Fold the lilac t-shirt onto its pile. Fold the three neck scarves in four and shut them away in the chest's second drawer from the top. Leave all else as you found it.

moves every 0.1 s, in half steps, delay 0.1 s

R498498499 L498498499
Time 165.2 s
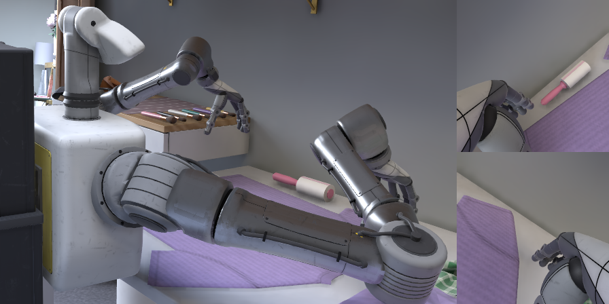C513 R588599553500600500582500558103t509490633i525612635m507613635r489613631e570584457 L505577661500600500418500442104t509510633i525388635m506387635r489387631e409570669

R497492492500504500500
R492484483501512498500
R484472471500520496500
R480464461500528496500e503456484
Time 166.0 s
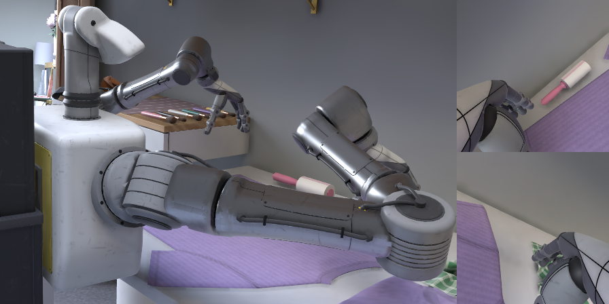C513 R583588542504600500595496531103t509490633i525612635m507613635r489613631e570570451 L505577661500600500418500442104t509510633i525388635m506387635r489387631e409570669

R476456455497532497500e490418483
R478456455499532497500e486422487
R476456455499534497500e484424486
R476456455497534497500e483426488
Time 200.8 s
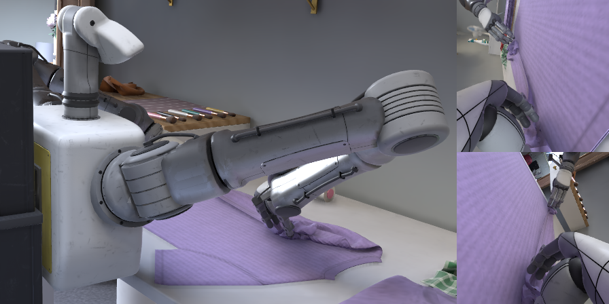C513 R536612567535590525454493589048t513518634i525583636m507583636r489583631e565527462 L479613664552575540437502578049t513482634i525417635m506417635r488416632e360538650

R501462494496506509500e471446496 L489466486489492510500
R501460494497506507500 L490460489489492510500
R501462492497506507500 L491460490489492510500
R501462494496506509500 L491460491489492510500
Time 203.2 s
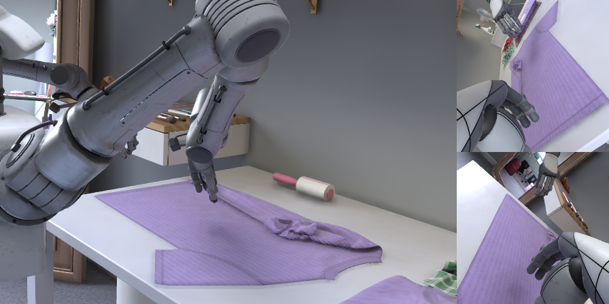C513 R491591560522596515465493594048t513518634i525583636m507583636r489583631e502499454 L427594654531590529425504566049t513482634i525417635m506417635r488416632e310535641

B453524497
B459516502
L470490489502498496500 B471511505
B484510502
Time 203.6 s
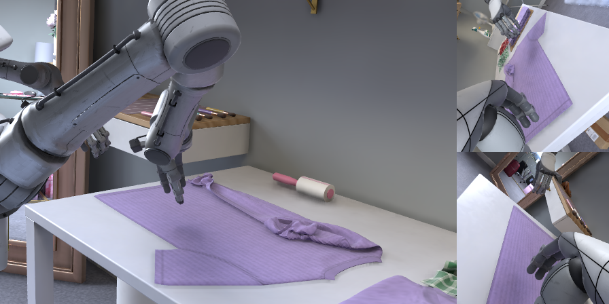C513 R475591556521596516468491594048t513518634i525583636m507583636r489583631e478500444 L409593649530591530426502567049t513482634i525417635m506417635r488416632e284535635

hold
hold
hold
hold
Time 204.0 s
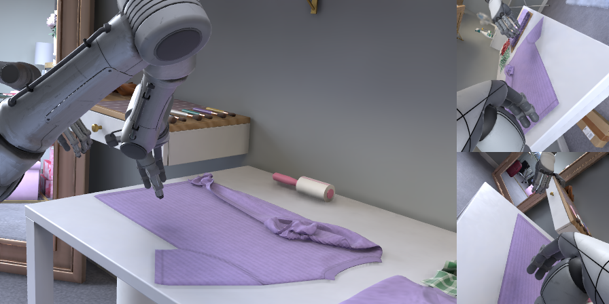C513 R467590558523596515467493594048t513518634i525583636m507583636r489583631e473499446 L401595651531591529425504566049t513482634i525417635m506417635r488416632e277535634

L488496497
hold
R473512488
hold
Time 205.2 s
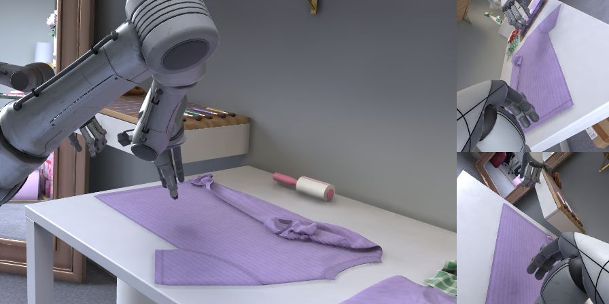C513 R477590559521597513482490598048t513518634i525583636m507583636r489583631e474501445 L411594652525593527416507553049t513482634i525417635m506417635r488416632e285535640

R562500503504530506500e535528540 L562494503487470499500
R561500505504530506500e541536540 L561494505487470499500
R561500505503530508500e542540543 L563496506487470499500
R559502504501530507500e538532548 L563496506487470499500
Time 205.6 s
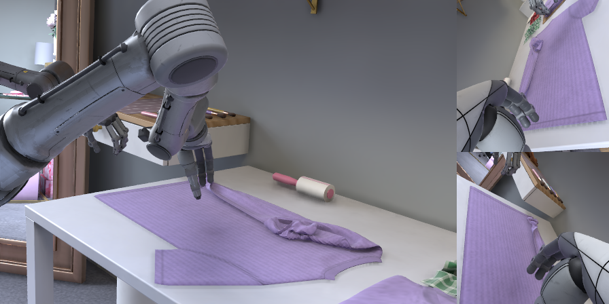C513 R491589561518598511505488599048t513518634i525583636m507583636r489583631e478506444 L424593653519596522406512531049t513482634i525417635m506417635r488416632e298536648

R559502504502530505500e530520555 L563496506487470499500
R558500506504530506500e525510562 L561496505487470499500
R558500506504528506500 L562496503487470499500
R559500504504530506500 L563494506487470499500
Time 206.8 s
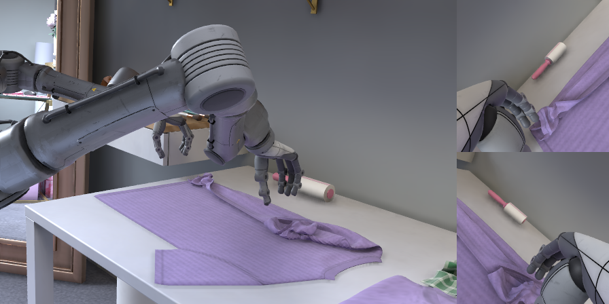C513 R534595571512599509568485572048t513518634i525583636m507583636r489583631e488516460 L470596664512599508409515461049t513482634i525417635m506417635r488416632e345545660

R554522517504524500500 L559516524500474496500
R536516512503518499500 L540512518500482496500
R515508505 L518502508502490496500
R501504498501502498500
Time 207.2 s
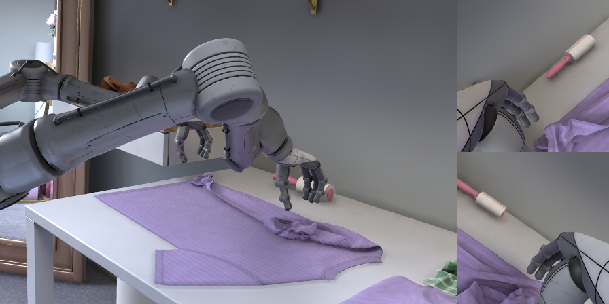C513 R547599576513599510580483558048t513518634i525583636m507583636r489583631e491520469 L483599670514599509418516445049t513482634i525417635m506417635r488416632e359549659

hold
hold
R501506498495500506500 L504504500497500507500
R502508501490502513500 L511506500492500514500
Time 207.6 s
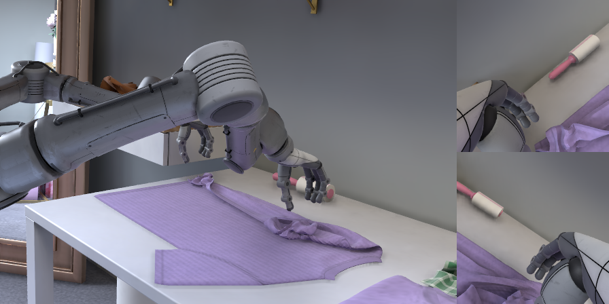C513 R547599576514598511580482557048t513518634i525583636m507583636r489583631e492521469 L484599670514598510420518443049t513482634i525417635m506417635r488416632e360549659

R502508505486502518500 L514508502487500518500
R503508508482500521500 L517510501483500523500
R503504512481500522500 L521508496482500527500
R503506512481500522500 L522510486482504527500e634514446
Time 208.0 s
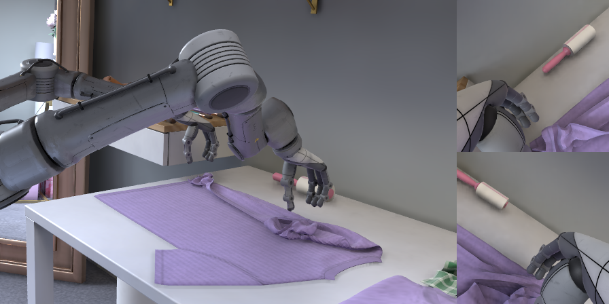C513 R548601578501600501582499558048t513518634i525583636m507583636r489583631e489517478 L487601671501600501418501442049t513482634i525417635m506417635r488416632e369547656

R494512513479498523500 L523512473483508528500
R482522512478496525500 L523516458485510528500
R469534510481494524500 L519526447488514523500
R461544509482492521500 L514536438490518517500
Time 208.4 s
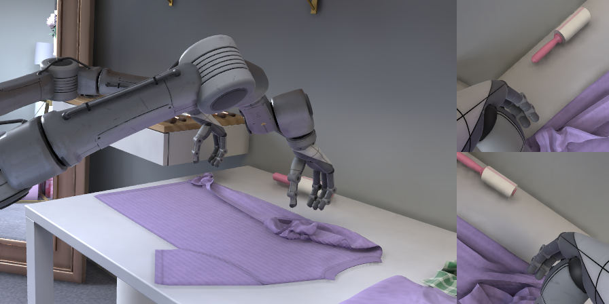C513 R550602581483598488580521556048t513518634i525583636m507583636r489583631e489521491 L492603671481597486421476444049t513482634i525417635m506417635r488416632e385545648

R456552505488490512500e506590595 L506544437
R453560501 L503550434
R452554500 L503544429
R452546499 L504536427
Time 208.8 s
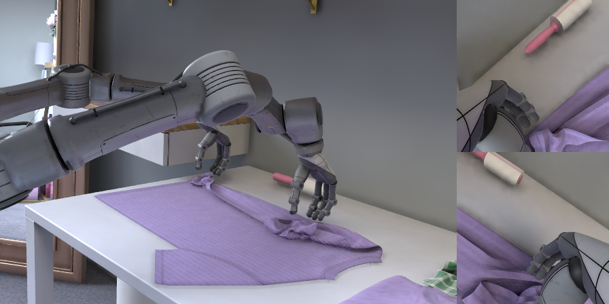C513 R550608582474595483578530555048t513518634i525583636m507583636r489583631e490526497 L493609672475595481423469444049t513482634i525417635m506417635r488416632e392549645

R454536499 L502524426
hold
L502510426498520504500
R452522500
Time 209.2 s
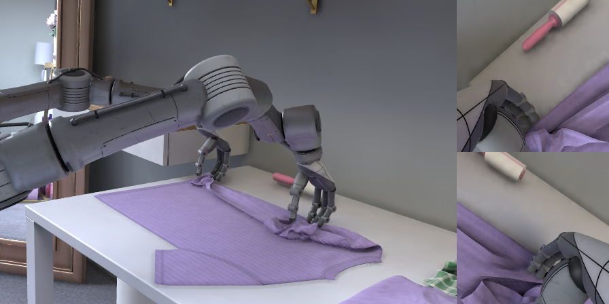C513 R550611582475595483578530555048t513518634i525583636m507583636r489583631e491527498 L493613673475595482423469444049t513482634i525417635m506417635r488416632e392551645

hold
L501512424
R451522496 L497512424
R448520490 L491510426
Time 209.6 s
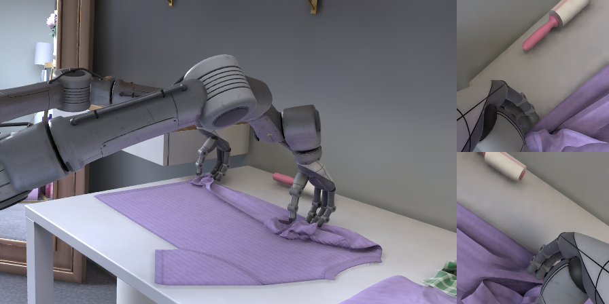C513 R550611582475595483578530555048t513518634i525583636m507583636r489583631e491527498 L493613673475595481423469444049t513482634i525417635m506417635r488416632e392551645

R446516485494492504500 L486508428501518503500
R443514481495494502500 L480508428501516503500
R440514478 L475506432498514504500
R443510475497494503500 L474506436
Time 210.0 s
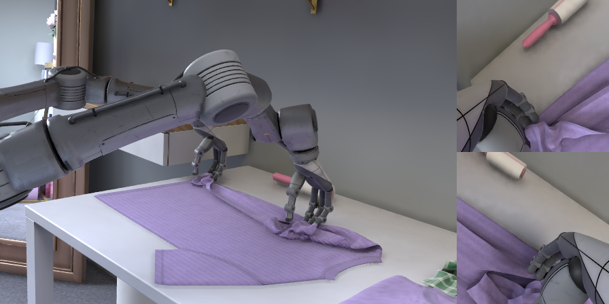C513 R547611579475595483578530554048t513518634i525583636m507583636r489583631e491525494 L490612671475595482423469444049t513482634i525417635m506417635r488416632e388550648

R450510475497496503500 L474506440499514502500e537522481
R454508475 L474506445499512502500
R456506476497496501500e507532534 L474502451499510502500
R461504474498498499500 L471506457499508502500
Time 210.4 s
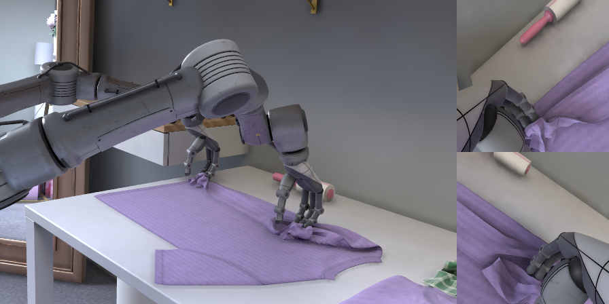C513 R541610575475595483578530554048t513518634i525583636m507583636r489583631e490520488 L485612668475595482423470444049t513482634i525417635m506417635r488416632e382547651

R461506474 L470506460499506502500
R464508473 L470506465
R468508475 L471506467
R470506474 L471506472499504502500
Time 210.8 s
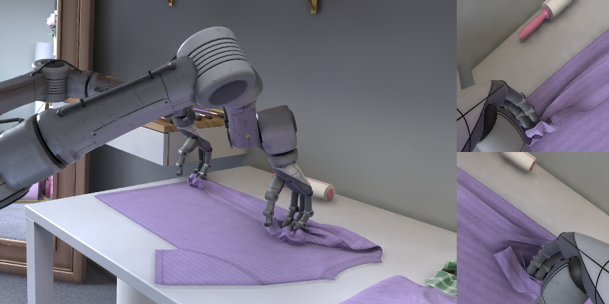C513 R535611570475595483578530555048t513518634i525583636m507583636r489583631e489516483 L479612665475595483423470444049t513482634i525417636m506417635r488416632e376546653

R473504473 L471506476
R475504473 L470506480
R476504474 L471506481
R476504474e513528530 L472504479
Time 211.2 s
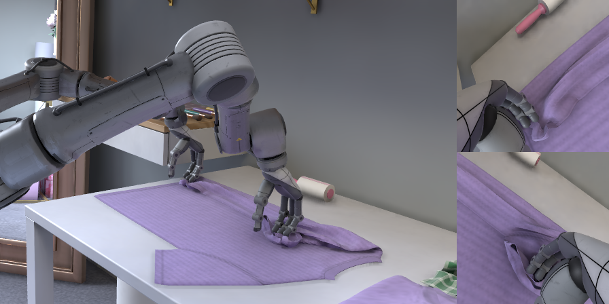C513 R528612565475595482578531555048t513518634i525583636m507583636r489583631e488514477 L474612663475595483423470445049t513482634i525417636m506417635r488416632e370546655

R475502473e513526530 L472504479
R475502473e514528528 L471504483
R473504473e519536522 L472502483
R472504474e525546513 L473502486
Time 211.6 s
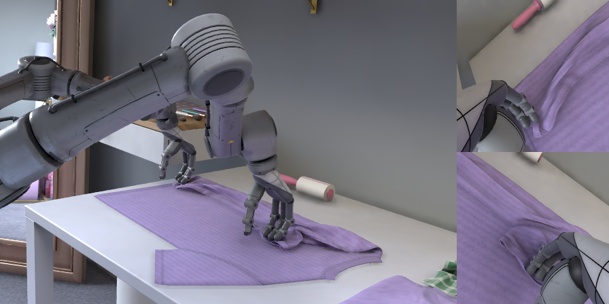C513 R522613559475595482578530555048t513518634i525583636m507583636r489583631e487512471 L467613659474595483422469446049t513482634i525417636m506417635r488416632e363545657

R475504473e526544516 L473502486500498500500
R475504473499500502500e519532522 L473502488
R472504474 L473502488
R472504474 L473502488
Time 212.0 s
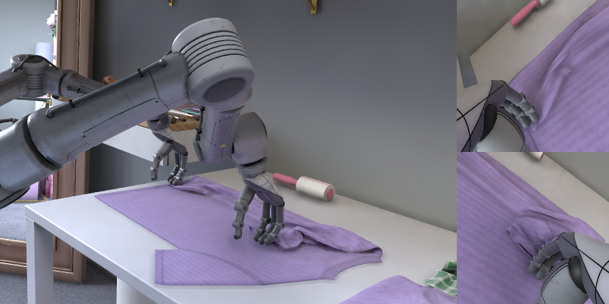C513 R518613555475595483578531555048t513518634i525583636m507583636r489583631e487513466 L462614657475595483422470445049t513482634i525417636m506417635r488416632e359545658

R477504477 L477502488
R482504481 L483502490
R488502488 L489502495
L493500497
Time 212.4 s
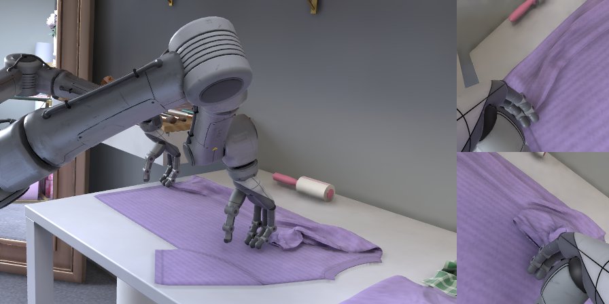C513 R513614551475595483578531555048t513518634i525583636m507583636r489583631e487513462 L458614655475595483422469445049t513482634i525417636m506417635r488416632e355545659

R498502495 L497500497
hold
hold
hold
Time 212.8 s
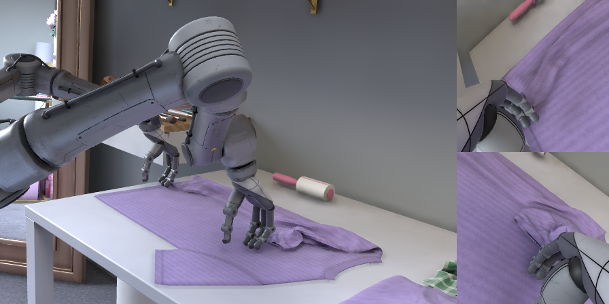C513 R512614550474595482578531555048t513518634i525583636m507583636r489583631e487513461 L457614655475595483422469445049t513482634i525417636m506417635r488416632e355545659

hold
R498504495 L496502498
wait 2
R499500497 L497500497i500501500r500501500
R506492501 L492492492502500496500t501496500i500504500m500503500r500505500e542512495
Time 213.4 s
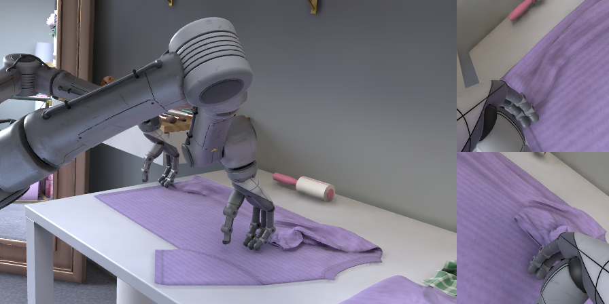C513 R513614550474595482578531555048t513518634i525583636m507583636r489583631e487513461 L457614655475595483422469445049t513482634i525417636m506417635r488416632e355545659

R515482507 L486482487503500493500t501495500i500505500m500504500r500506500
R526472511 L479470482507500490500i500504500m500504500
R534464517 L475462478509500489500t500499500i500501500m500499500r500503500
R538462519 L470466474509500489500t500492499i499505499m500502500r500504500
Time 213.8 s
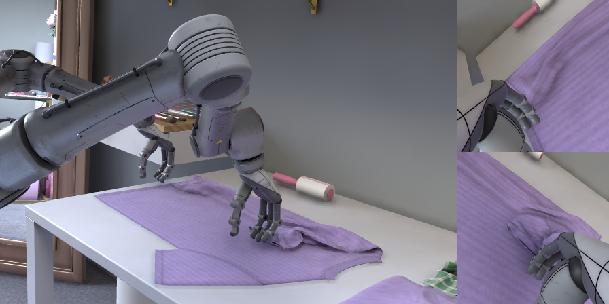C513 R517609553474595482577531555048t513518634i525583636m507583636r489583631e487512462 L454609652481597486421476444040t514477634i525422635m506421635r488422632e350543659

R539466520 L467476470508500488500t500500501i500501500m500501500r500500499
R543480526e521534586 L464492469507498490500t500498500i500502500m500501500
R544492533 L459504469505498494500t500502500i500498500m500502500
R546498534 L456512467502498495500
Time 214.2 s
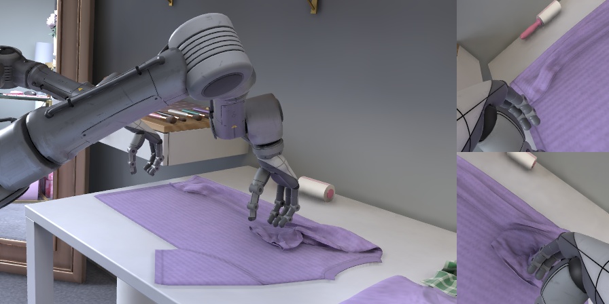C513 R527603559474595482577532555048t513518634i525583636m507583636r489583631e487511468 L447605646489599493419487442036t514475634i525425635m506421635r488423631e341541659

R546500534 L456512465503498493500t500501500
R546500534 L456510465505498494500
R538506532499500497500 L456510465505500494500e509516504
R527524523 L456510465505500494500
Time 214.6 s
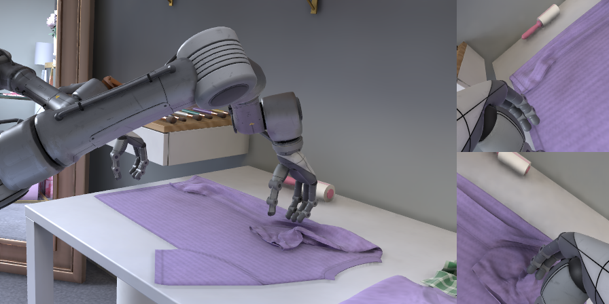C513 R538603567474595482577532555048t513518634i525583636m507583636r489583631e489516478 L438608639495600497420494441036t514476634i524423635m506423635r488423631e334543660

R516538514 L457510468505498494500
R508540506501498498500 L466510472
R504532502e516566568 L476508481501498498500
R496520498 L480506471
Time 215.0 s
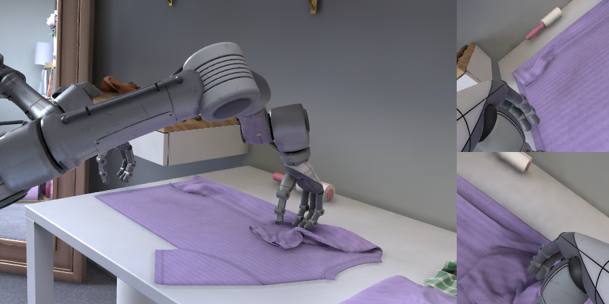C513 R542611571474595482577532555048t513518634i525583636m507583636r489583631e491522484 L432609636500600500422500438036t514476634i524423635m506423635r488423631e328544659

L482504466499508502500
hold
R491504496
hold
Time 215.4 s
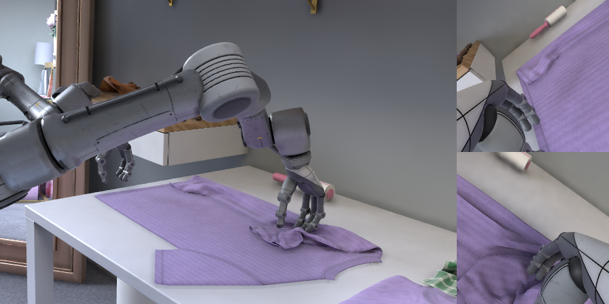C513 R542612571474595482577531555048t513518634i525583636m507583636r489583631e491522485 L431609637501600501423501436036t514476634i524423635m506423635r488423631e327544659

hold
R484504491
R481502485498500499500 L485504460
R475502478
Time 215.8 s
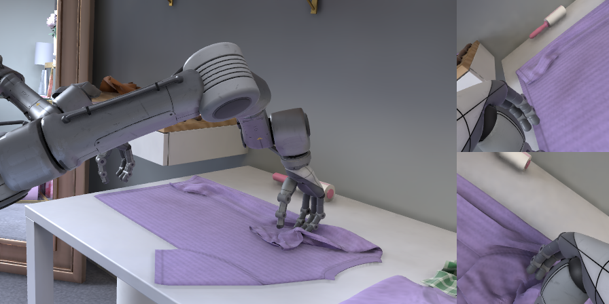C513 R542612571474595482577531555048t513518634i525583636m507583636r489583631e491522485 L431609637501600501423501437036t514476634i524423635m506423635r488423631e327544659

R470502474
R467502470
R466502468501500498500
R468502468
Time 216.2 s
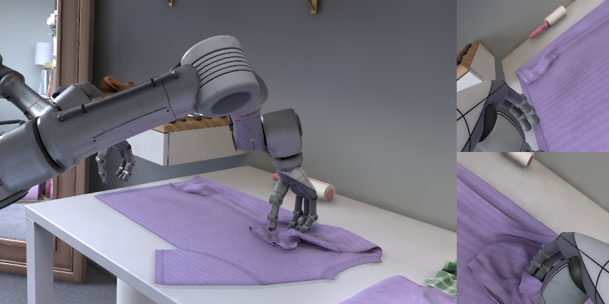C513 R536612566475595482577531555048t513518634i525583636m507583636r489583631e491519479 L431609637501600501423501436036t514476634i524423635m506423635r488423631e327544659

R470502469e510524526
R473502468
R473502468
R472504465
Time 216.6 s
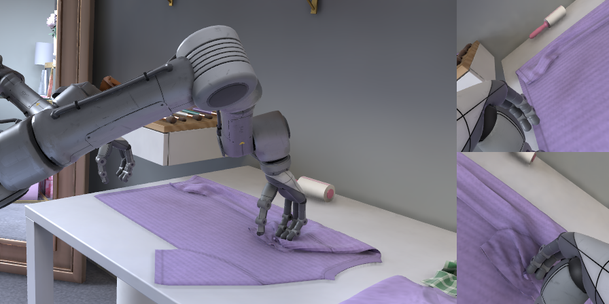C513 R530612560475595483578530555048t513518634i525583636m507583636r489583631e489516473 L431609637500600501423501437036t514476634i524423635m506423635r488423631e327544659

R472506465497500501500
R473506466
R473504468
R471504467e512518523
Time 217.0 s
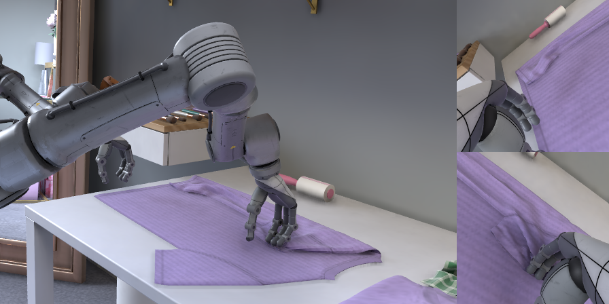C513 R524613553475595482578531555048t513518634i525583636m507583636r489583631e489515466 L431609637500600501423501437036t514476634i524423635m506423635r488423631e327544659

R472506465e514524517
R475506472e521536516
R482506477e523538521
R489504486
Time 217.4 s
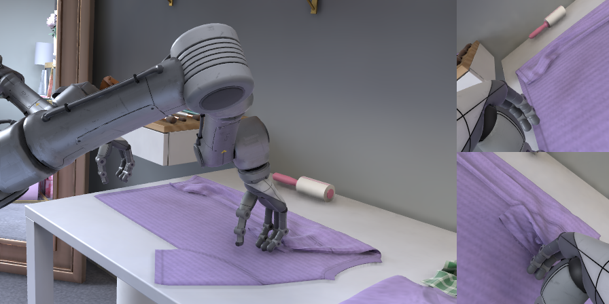C513 R519614547475595482578530555048t513518634i525583636m507583636r489583631e488515459 L431609637501600501423501437036t514476634i524423635m506423635r488423631e327544659

R495502491
R498500495500500500500
R497500497
Rt500501500i500498500m500499500r500499500
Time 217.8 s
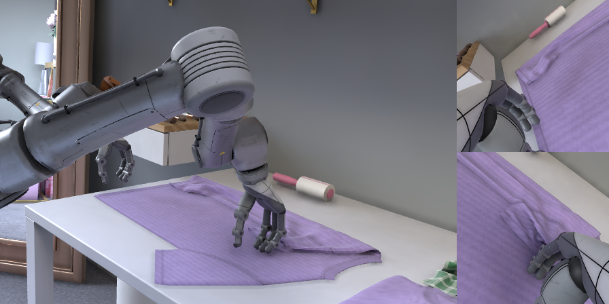C513 R518614546475595483578531555048t513518634i525583636m507583636r489583631e488516457 L431609637500600501423501437036t514476634i524423635m506423635r488423631e327544659

R488496492501502498500t501504500i500495500m500495500r500495500
R477490488502504495500t501505500i500494500m500494500
R462480483505508489500t500502500i500498500m500499500r500496500
R448472479507510485500t501512498i499494499m500497499
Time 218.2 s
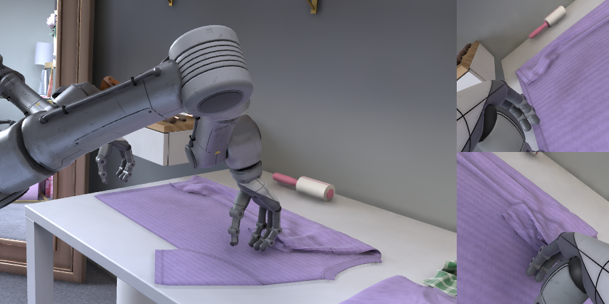C513 R515612545477596485580527554039t514522634i525578636m507578636r489579631e488516455 L431609637500600501423501437036t514476634i524423635m506423635r488423631e327544659

R439476475507512485500t500502500i500499500m500499500
R437484474506512487500t500499500i500501500
R438496472505512489500t499496500i500502500e508504521
R437504470504514491500t500499500
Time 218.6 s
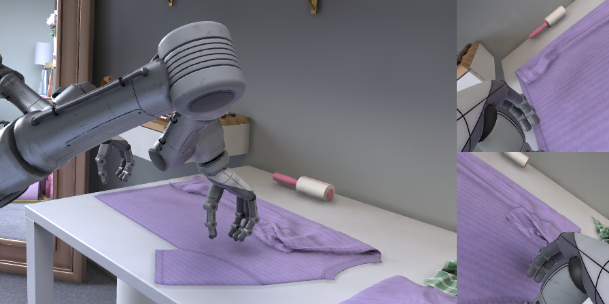C513 R503607541488599492587514548036t514525634i525577635m507577636r489578631e485514446 L431609637500600501423501437036t514476634i524423635m506423635r488423631e327544659

R446508474502512495500
R456510487502508496500e503478558
R460510491e467412599
R457510483495500502500e454402604
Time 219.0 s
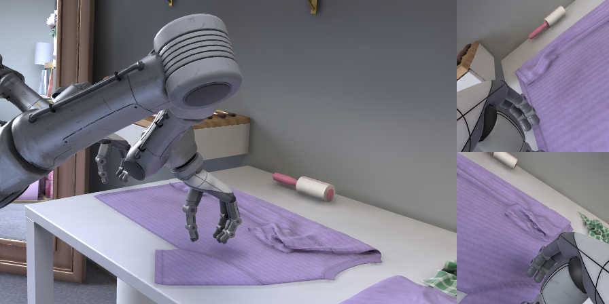C513 R495608538493600498592507539036t514525634i524577635m507577636r489578631e483512446 L432609636500600501423501437036t514476634i524423635m506423635r488423631e327544659

R454496495499496502500e465434588
R465512480496498505500e498484558
hold
hold
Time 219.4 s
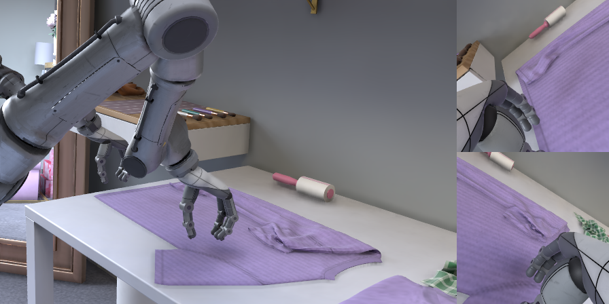C513 R495607538495600497593505537036t514525634i524577635m507577636r489578631e474497455 L431609637501600501423501437036t514476634i524423635m506423635r488423631e327544659

hold
L485506465
hold
Re522506545 Le536508507
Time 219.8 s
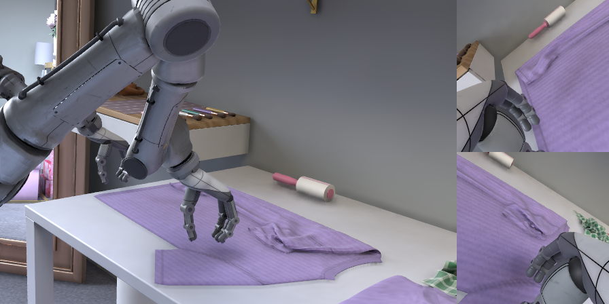C513 R495607538495600497593506537036t514525634i524577635m507577636r489578631e474497455 L431609637500600501423501437036t514476634i524423635m506423635r488423631e327544659

hold
Re526504549 Le538506508
Re528504550 L485506465e538506508
R464516486e530504551 Le540504509
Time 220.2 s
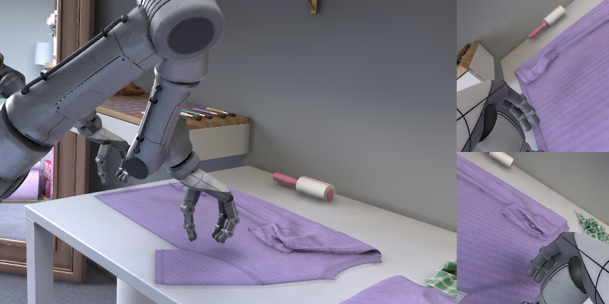C513 R495607537495600497593506537036t514525634i524577635m507577636r489578631e476496456 L431609636500600501422501437036t514476634i524423635m506423635r488423631e328543660

Re531504549 Le540504509
Re533502550 Le540502509
R466510487e533500550 Le540500509
R468510488498494505500e533502550 Le540500509
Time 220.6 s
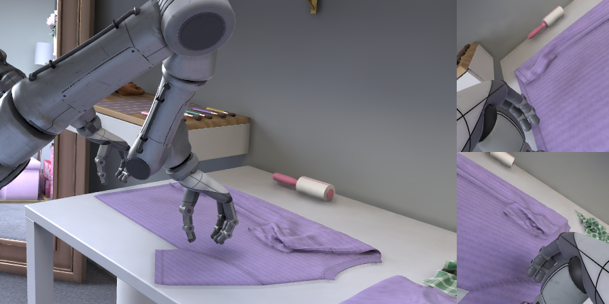C513 R494608537495600497593506537036t514525634i524577635m507577636r489578631e479495459 L431609636500600501422501437036t514476634i524423635m506423635r488423631e329541660

Re535502550 L490504474e540500509
R473510486e535504550 Le541498507
R477510488498498504500e533504550 Le541498507
R476498505504496502500e528498556 Le539498506
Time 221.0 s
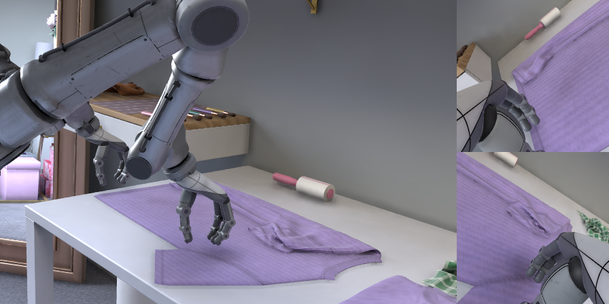C513 R492608537494600496592507539036t514525634i524577635m507577636r489578631e484493462 L430610634500600500421500439036t514476634i524423635m506423635r488423631e330538661

R484502497500498500500e529502552 Le539498506
R493512482496502500500e531510542 Le540498504
Re529512537 Le538498504
Re524508539 Le538498504
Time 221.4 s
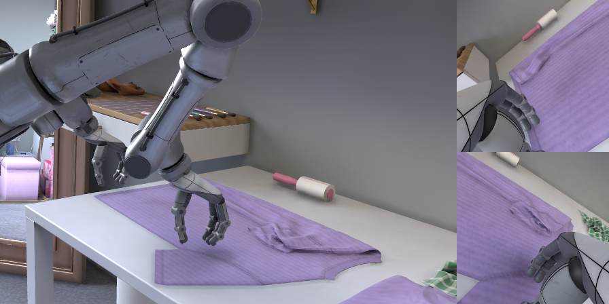C513 R490608536493600496592508539036t514525634i524577635m507577636r489578631e489492466 L430610632500600500420500440036t514476634i524423635m506423635r488423631e332535662

Re522504540 Le536498503
R500504496e519504541 L496504498e537498501
Re518504539 Le537498501
Re518504539 Le537498501
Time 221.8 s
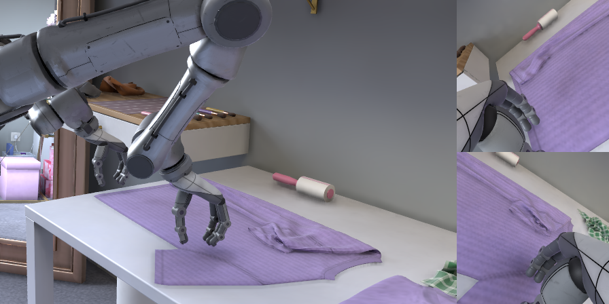C513 R490608536493600496592508539036t514525634i524577635m507577636r489578631e493491468 L430610632500600500420500440036t514476634i524423635m506423635r488423631e333532662

Re517504540 Le537498501
R498504495e515504540 Le538496499
Re514504537 Le536496498
Re512504536 Le536494498
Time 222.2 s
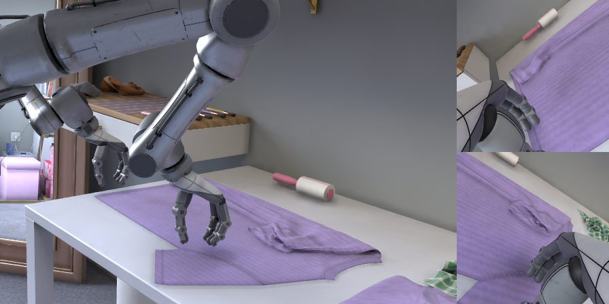C513 R491608536493600496592508539036t514525634i524577635m507577636r489578631e496490472 L430610632500600500420500440036t514476634i524423635m506423635r488423631e334530662

Re511504535 Le536496498
Re509502535 Le536496498
Re509502535 L495502498e537496497
Re509502535 Le537494497
